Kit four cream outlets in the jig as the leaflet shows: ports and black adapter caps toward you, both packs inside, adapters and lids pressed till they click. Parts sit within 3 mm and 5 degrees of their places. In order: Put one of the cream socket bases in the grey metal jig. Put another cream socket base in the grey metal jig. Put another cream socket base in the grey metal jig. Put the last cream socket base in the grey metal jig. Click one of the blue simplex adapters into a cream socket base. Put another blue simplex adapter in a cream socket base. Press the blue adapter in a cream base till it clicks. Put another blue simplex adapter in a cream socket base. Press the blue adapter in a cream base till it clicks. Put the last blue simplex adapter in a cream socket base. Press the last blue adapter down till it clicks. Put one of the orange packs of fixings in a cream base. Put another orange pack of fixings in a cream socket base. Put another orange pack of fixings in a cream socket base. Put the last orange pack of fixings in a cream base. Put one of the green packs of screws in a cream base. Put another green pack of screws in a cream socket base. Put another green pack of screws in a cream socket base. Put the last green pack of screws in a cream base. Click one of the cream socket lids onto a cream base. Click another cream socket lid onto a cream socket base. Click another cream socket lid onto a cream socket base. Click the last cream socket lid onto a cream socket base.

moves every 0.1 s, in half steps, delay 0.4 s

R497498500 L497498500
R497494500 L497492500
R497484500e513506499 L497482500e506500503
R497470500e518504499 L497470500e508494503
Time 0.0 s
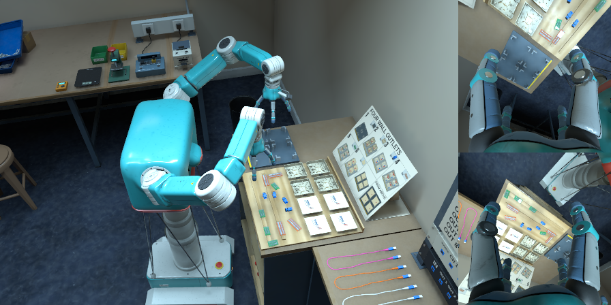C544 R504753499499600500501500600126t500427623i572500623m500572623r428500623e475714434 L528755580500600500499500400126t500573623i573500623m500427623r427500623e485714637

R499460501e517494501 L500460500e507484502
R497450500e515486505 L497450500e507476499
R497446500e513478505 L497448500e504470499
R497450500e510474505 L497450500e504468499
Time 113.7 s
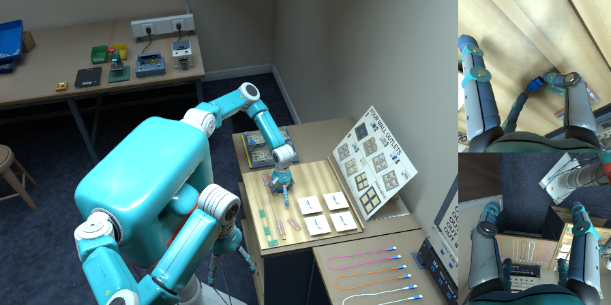C544 R483714379499600500546500589126t500427623i572500623m500572623r428500623e437693333 L536830533500600501401500484041t500528623i595500610m500473623r401500606e500740584

L500468500500486500500
L500480500500470500500
L499486501500452500500
L499484501500438503500
L500482500500434503500
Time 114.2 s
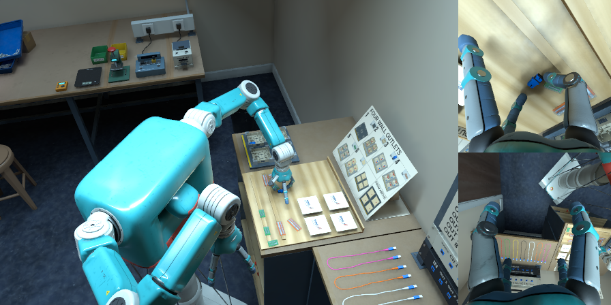C544 R483714379499600500546500589126t500427623i572500623m500572623r428500623e437693333 L536825533500600501402501482042t500528623i595500609m500472623r401500606e500736585

L501484499501432501500
L502486496500432503500
L500488494500430503500e494514500
L502498496501430504500e494524497
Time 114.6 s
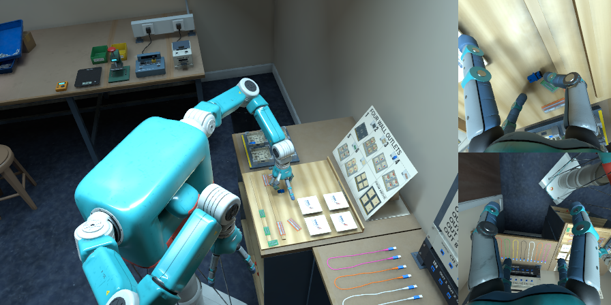C544 R483714379499600500546500589126t500427623i572500623m500572623r428500623e437693333 L536822533499600500416500446042t500528623i595500609m500472623r401500606e499735585

L504506496503432506500
L503510497503432506500
L500510497503434506500
L499508501504446504500
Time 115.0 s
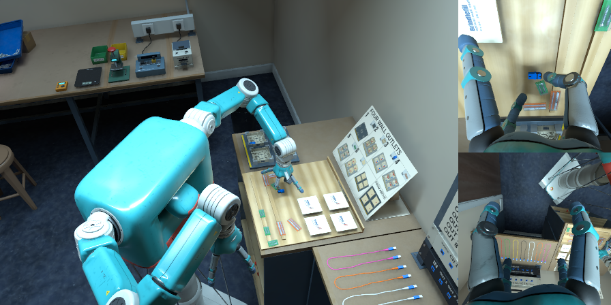C544 R483714379499600500546500589126t500427623i572500623m500572623r428500623e437693333 L536820532497600500454499411042t500528623i595500609m500472623r401500606e498738585

L499504501503462503500
L500500500501480501500
hold
hold
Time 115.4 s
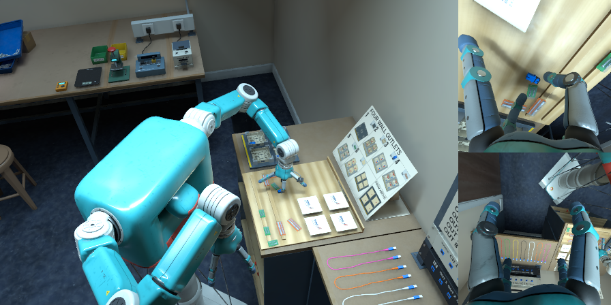C544 R483714379499600500546500589126t500427623i572500623m500572623r428500623e437693333 L537822531493600499502499400042t500528623i595500609m500472623r401500606e498743584

hold
Le493512501
Le480534499
Le473546497
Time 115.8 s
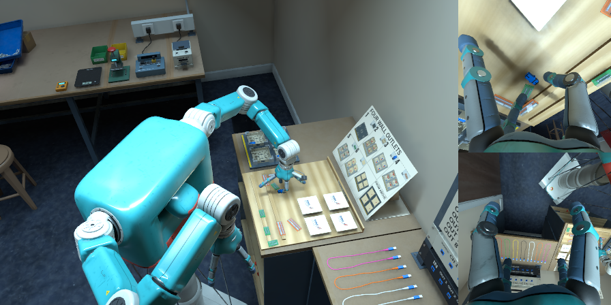C544 R483714379499600500546500589126t500427623i572500623m500572623r428500623e437693333 L537823531492600499515501401042t500528623i595500609m500472623r401500606e498744584

Le472550493
Le472552490
Le478542490
L499498501
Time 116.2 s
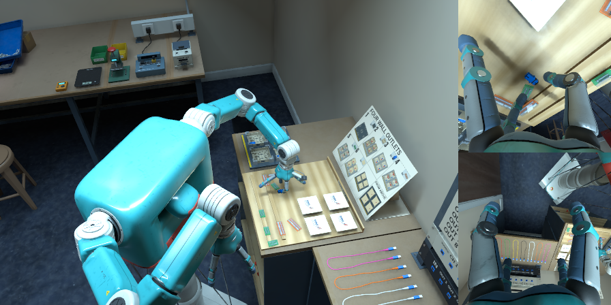C544 R483714379499600500546500589126t500427623i572500623m500572623r428500623e437693333 L537823531492600499515500401042t500528623i595500609m500472623r401500606e496747584

hold
hold
hold
Lt500496501m500503501
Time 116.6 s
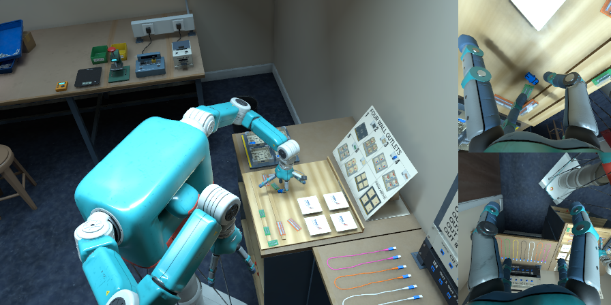C544 R483714379499600500546500589126t500427623i572500623m500572623r428500623e437693333 L537823531492600499515500401042t500528623i595500609m500472623r401500606e490758582

hold
Lt500495501
Lt500493499m500503500
Lm500504500
Lm500504500
Lt500499500i502500498m500504500
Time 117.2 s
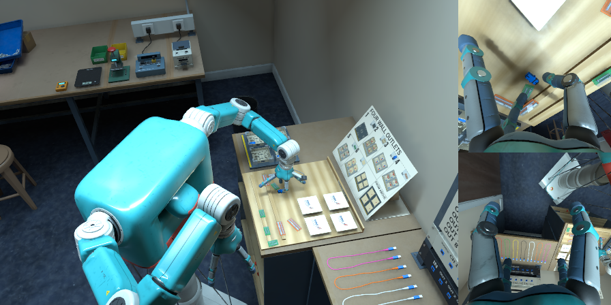C544 R483714379499600500546500589126t500427623i572500623m500572623r428500623e437693333 L537823531492600499515501401037t500524624i595500609m500474624r401500606e490757582

Lm500505499
hold
hold
Lm500501500
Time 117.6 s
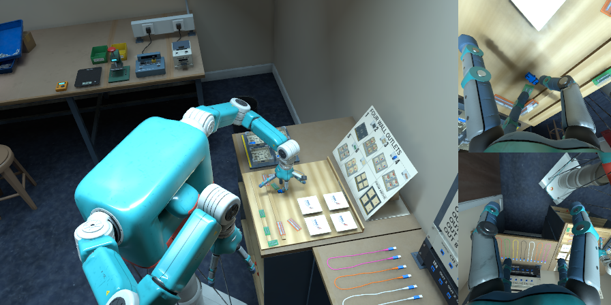C544 R483714379499600500546500589126t500427623i572500623m500572623r428500623e437693333 L537823531492600499515501401027t500518623i595500609m500478624r401500606e490757582

hold
L500498503
L502502509500498500500
L504508513
L504516510
L501524504
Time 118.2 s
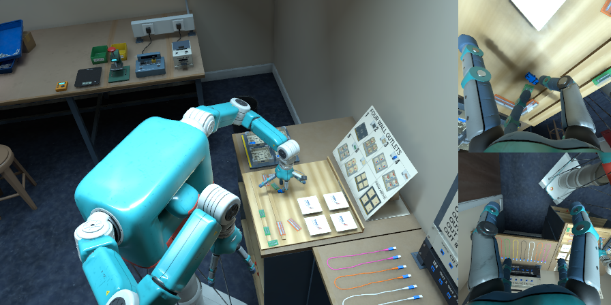C544 R483714379499600500546500589126t500427623i572500623m500572623r428500623e437693333 L537823531492600499515501401023t500519623i595500609m500482623r401500606e490757582

L499524501
L497518500
L499512499
L500506500
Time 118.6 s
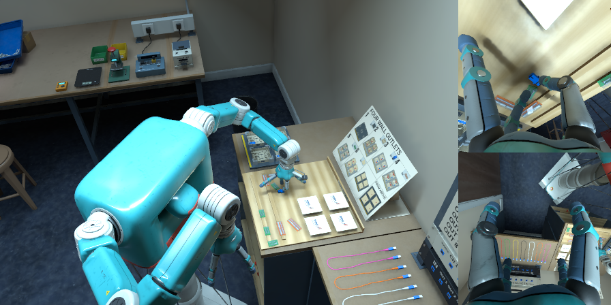C544 R483714379499600500546500589126t500427623i572500623m500572623r428500623e437693333 L538825533492600499516501401023t500519623i595500609m500482623r401500606e490758582

hold
hold
hold
Lt500495500i501500499m500505500r502500502
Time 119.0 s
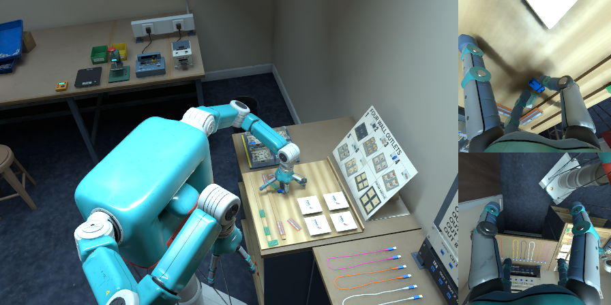C544 R483714379499600500546500589126t500427623i572500623m500572623r428500623e437693333 L538830533492600499516501401023t500519623i595500609m500482623r401500606e489760581

hold
Lt500495500m500506500r502500502
Lt500495500m500506500
Lt500495500m500506500
Lt500495500m500506500
hold
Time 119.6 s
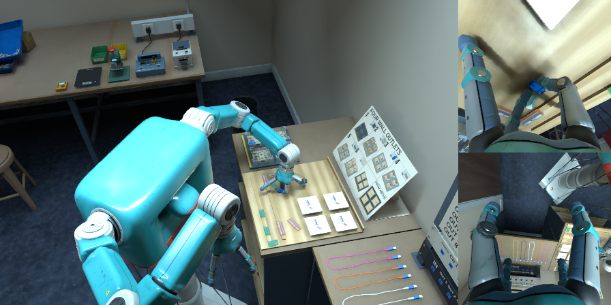C544 R483714379499600500546500589126t500427623i572500623m500572623r428500623e437693333 L538830533492600499516501401016t500514623i595500610m500485623r403500607e489760581

Lt500496497i501500499m500507495r501500501
Lt500495496i499500501m500510493r504500504
Lt500494496i498500502m500510494r505500504
Lt500494498i497500502m500509496r505500504
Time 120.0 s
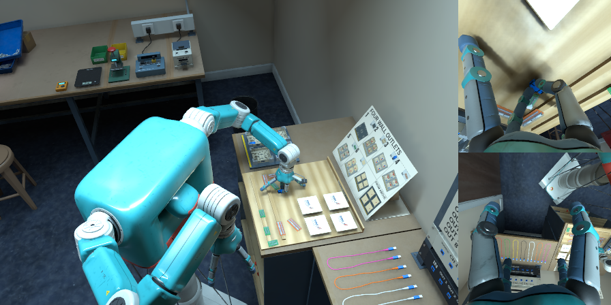C544 R483714379499600500546500589126t500427623i572500623m500572623r428500623e437693333 L538830533492600499516501401006t500510624i595500610m500490624r403500608e489760581

Lt500493497i496500503m500510495r505500504
L499496501t500492497i496500503m500512494r505500504
L499480501t500492495i495500504m500513492r505500504
L497458503t500491494i494500504m500514491r505500503
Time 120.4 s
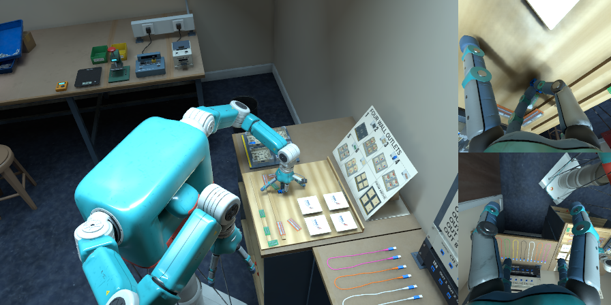C544 R483714379499600500546500589126t500427623i572500623m500572623r428500623e437693333 L538830533492600499516501401000t500507622i593500611m500494622r407500612e489760581

L494446511t500490493m500515490r503500502e492474518
L486448526500498497500
L474460551500494497500i495500503r504500502
L461474573500494497500
